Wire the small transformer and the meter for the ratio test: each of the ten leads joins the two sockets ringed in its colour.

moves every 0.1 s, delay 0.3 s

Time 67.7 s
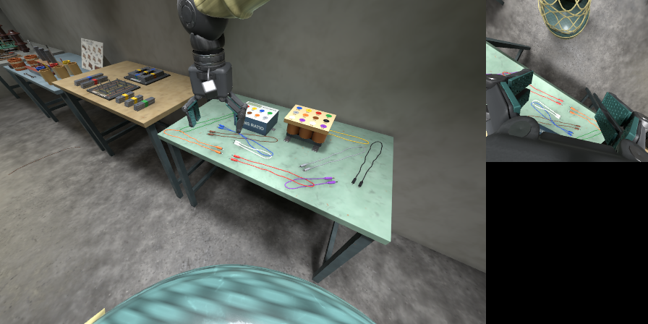C545 R481567354500600500402500522112e572464289 E512545

hold
R500498500
R500494500e500494500
R500488500e500487500
R499483499e500482501
R499479499e500479500
R500474500e500478498
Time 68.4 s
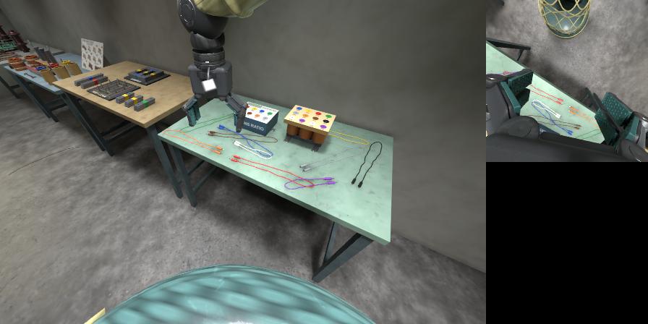C545 R481566354500600500402500522112e572465289 E512545

R500474500e500478498
R500478500e500479500
R500478500e500479500
R500480500e500480500
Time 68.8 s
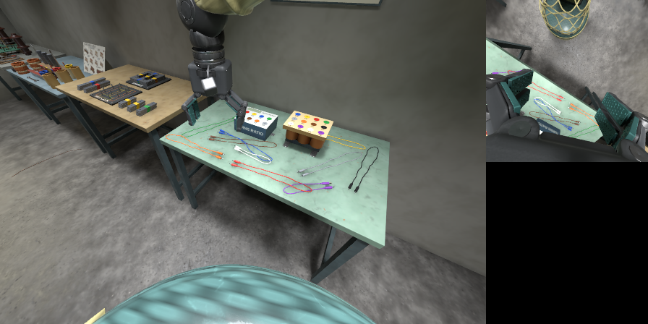C545 R481565354500600500402500522112e572465288 E512545

R499480500e500480500
R499481500e499480501
R500480500e500480500
R500480500e500480500
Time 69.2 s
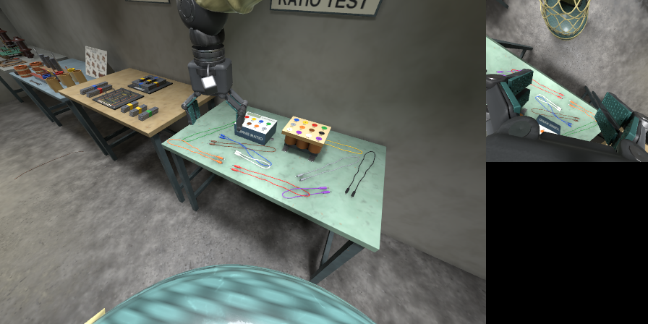C545 R481565353500600500402500522112e572464288 E512545

R500480500e500480500
R500480500e500480500
R500481500e500480500
R499480500e500480500
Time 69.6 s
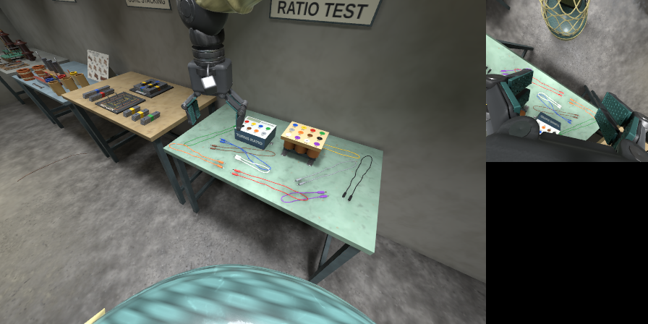C545 R481565354500600500402500522112e572463288 E512545

R499480500e500480500
R500480500e500480500
R500482499e500480501
R500486499e500481503
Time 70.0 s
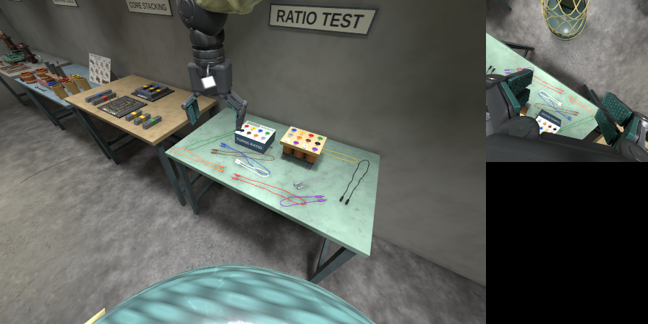C545 R480565354500600500402500522112e572463288 E512545

R500492500e499488502
hold
hold
hold
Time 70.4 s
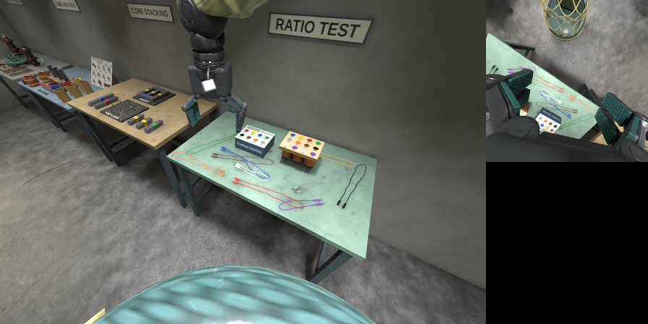C545 R481567353500600500402500522112e572465289 E512545

hold
hold
B500500501
B501500505
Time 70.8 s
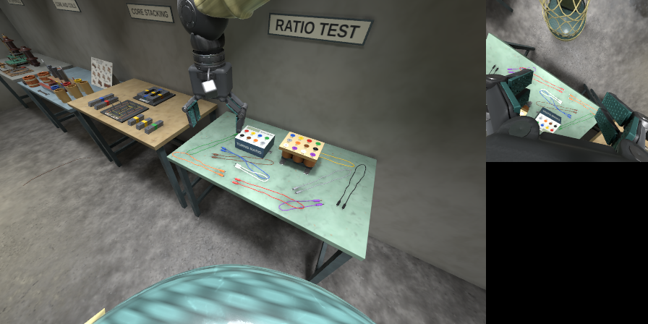C545 R481567354500600500402500522112e571464289 E512545

B503500511
B505500518
B506500525
R498500501 B508500532
B510500538
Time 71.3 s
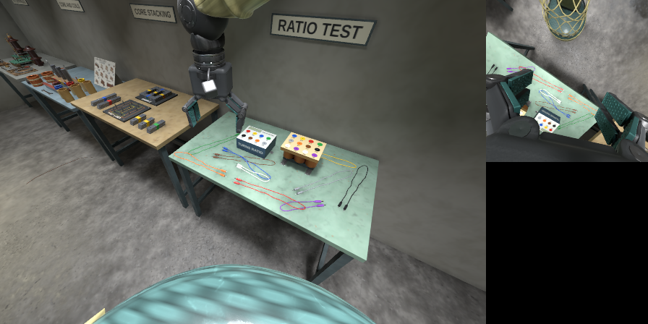C545 R481566354500600500402500522112e571464290 E512545

B511500543
B512501550
B514501556
R498500500 B515501559
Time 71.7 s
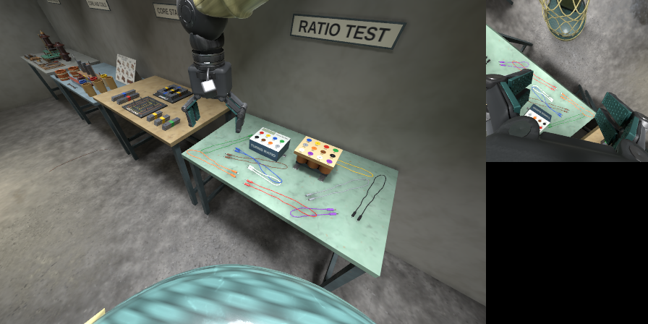C545 R480566354500600500402500522112e570464291 E512545

B516501563
B517501568
B519501572
B519501576
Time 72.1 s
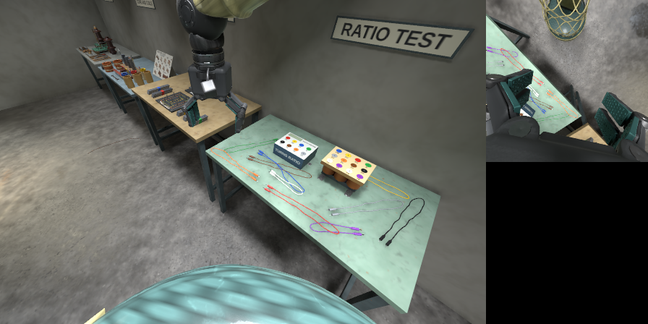C545 R480566354500600500402500522112e569464292 E512545

B520502578
B520502580
B521502581
B521502582
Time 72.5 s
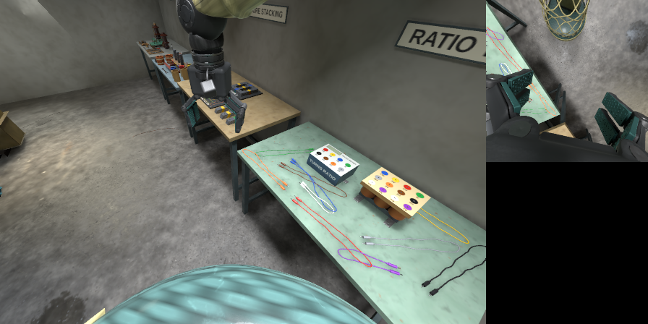C545 R480567353500600500402500522112e569464292 E512545

B521502583
R499500500 B521502583
B522502584
B521502583
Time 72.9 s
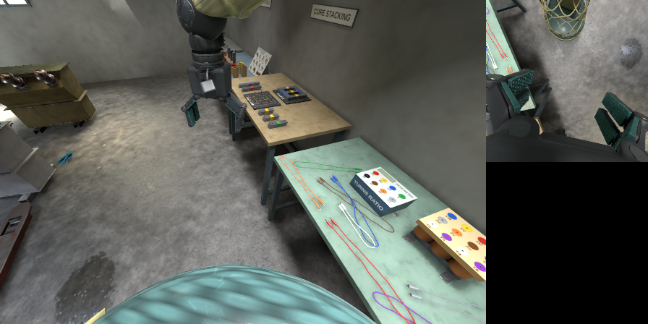C545 R480566354500600500402500522112e571464289 E512545

B521502581
B520502578
B519502576
B518502572
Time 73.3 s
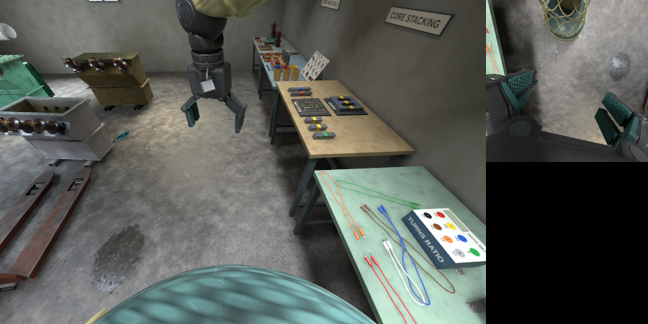C545 R480566353500600500402500522112e569464292 E512545

B518502569
B517502564
B515501560
B514501555
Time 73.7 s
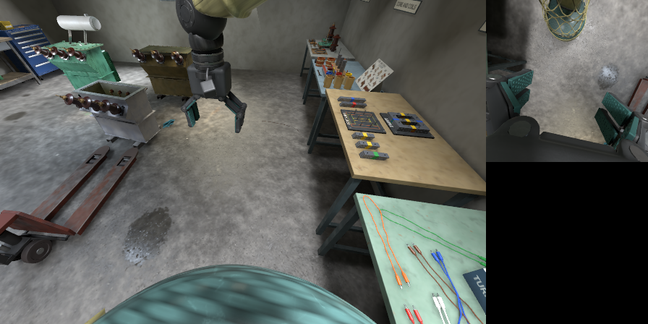C545 R480566353500600500402500522112e571464289 E512545

B513501552
B511501547
B509501539
R501500499 B508501533
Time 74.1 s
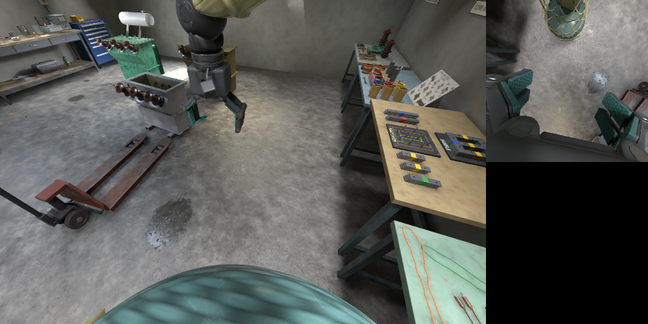C545 R480566353500600500402500522112e571464289 E512545

B507501527
B505501521
B503501514
R501499500 B501501508
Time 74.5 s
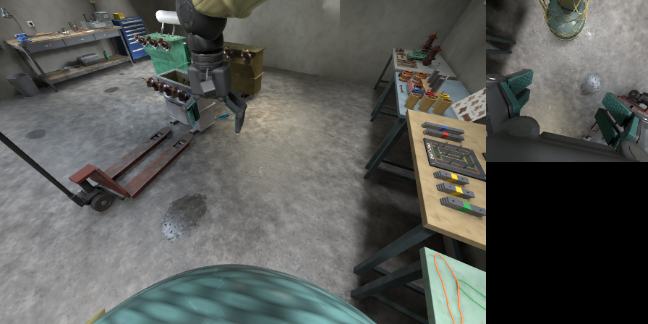C545 R480567353501600500402501522112e571464289 E512545

B501501502
B501501495
B503501487
B504501480
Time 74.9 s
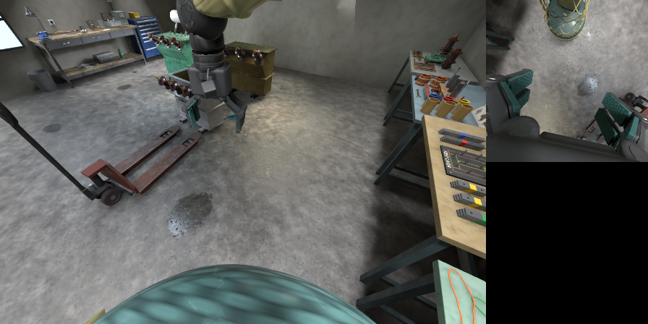C545 R481567354500600500402501522112e571464288 E512545

B505501473
R501500499 B507501467
B509501460
B510500454
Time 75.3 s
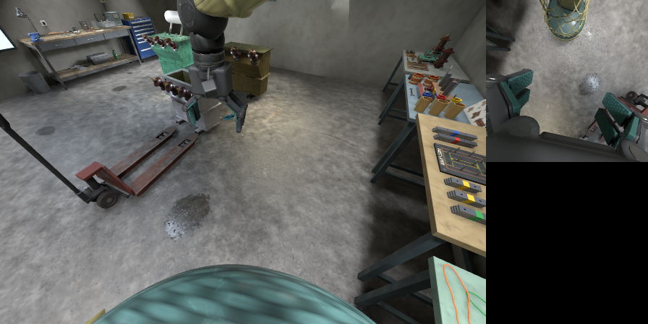C545 R481566354500600500402500522112e572464288 E512545

R501500501 B510500448
R501500500 B512500442
B513500438
B514500432
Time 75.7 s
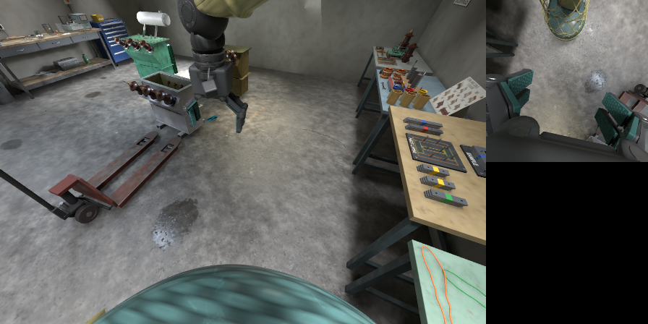C545 R481566353500600500402500522112e573464287 E512545

B515500427
B517500422
B517499419
R501500500 B517499414
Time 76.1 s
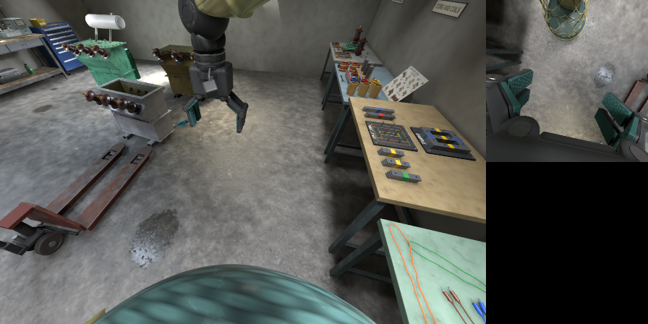C545 R481566354500600500402500522112e572464289 E512545

B518499414
B519499411
B519499408
B519499408
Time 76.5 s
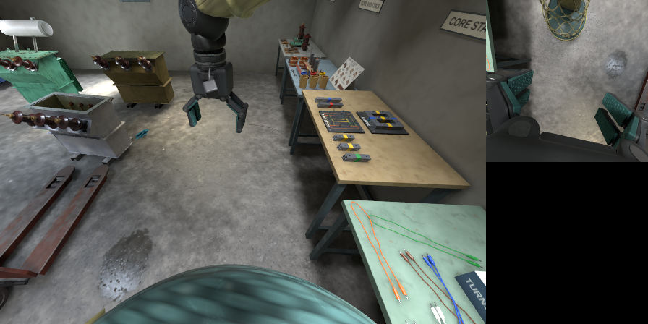C545 R481567354500600500402500522112e574464287 E512545

B519499408
B519498407
B519498408
B519498410
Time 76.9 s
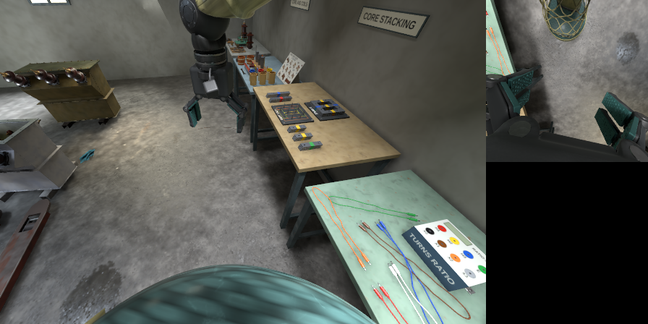C545 R481567354500600500402500522112e574464287 E512545

B519498412
B518498415
B517499419
B517499422
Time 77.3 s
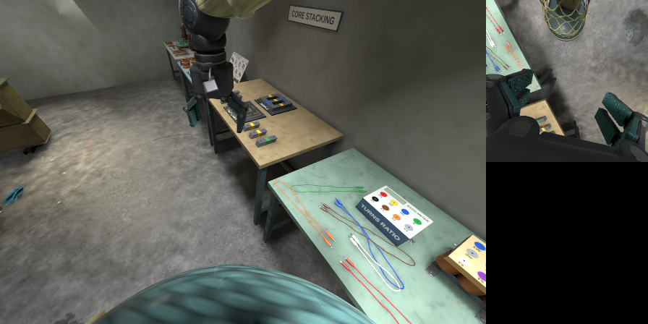C545 R481567354500600500402500522112e572464289 E512545

B517499424
B515499429
B514499435
B513499440
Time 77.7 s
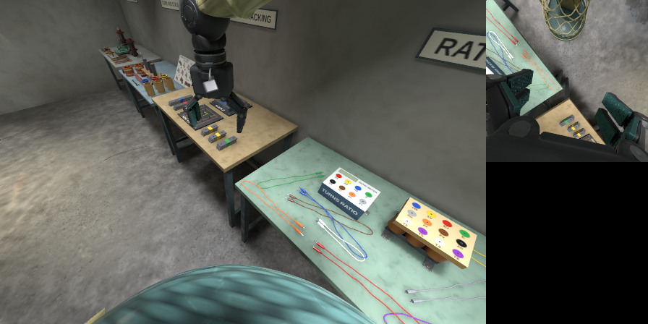C545 R481566354500600500402500522112e572464289 E512545

R498499499 B512499446
B510499451
B509499457
B508499465
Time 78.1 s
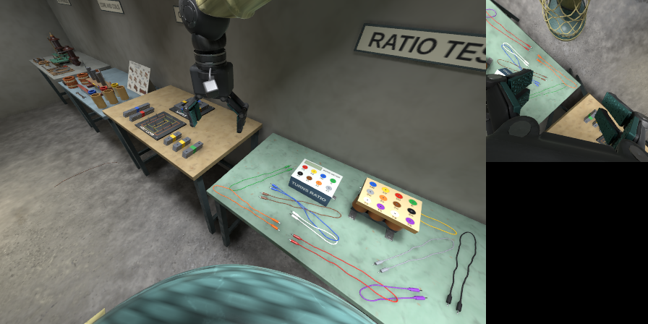C545 R481566354500600500402500522112e572464289 E512545

B507499472
B505499478
B504499484
R498500499 B502500491
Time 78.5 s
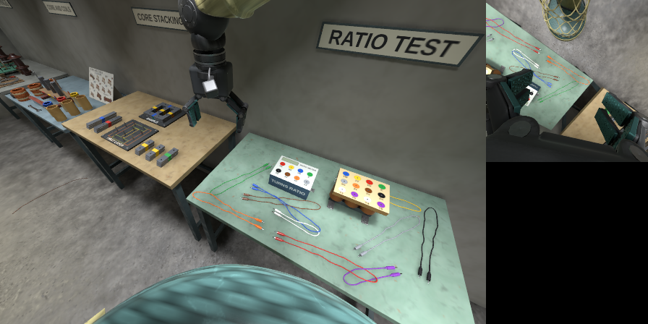C545 R481566354500600500402500522112e572464288 E512545

hold
hold
hold
hold
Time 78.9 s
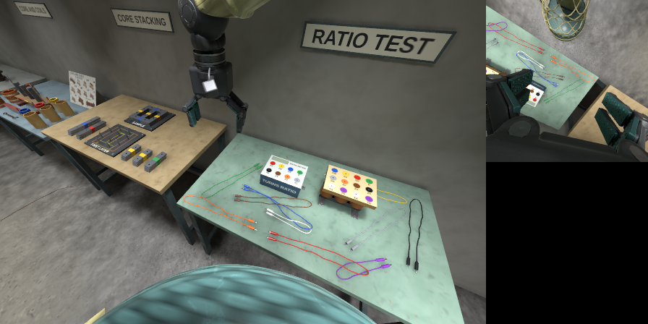C545 R481566354500600500402500522112e571464289 E512545

hold
E497501
E479506
E449514
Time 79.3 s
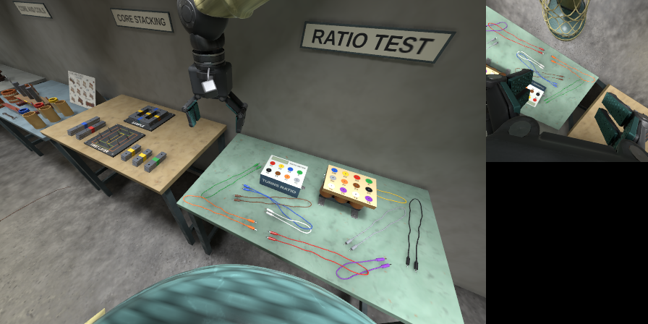C545 R481566354500600500402500522112e571464289 E512545

E420522
E405526
E412525
E439517
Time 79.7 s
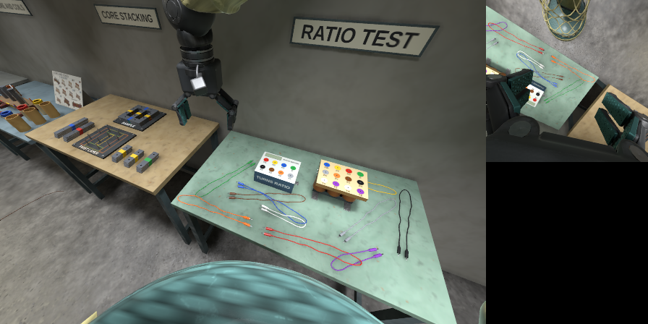C546 R471566352500600500401500514112e567463295 E508546

hold
hold
hold
hold
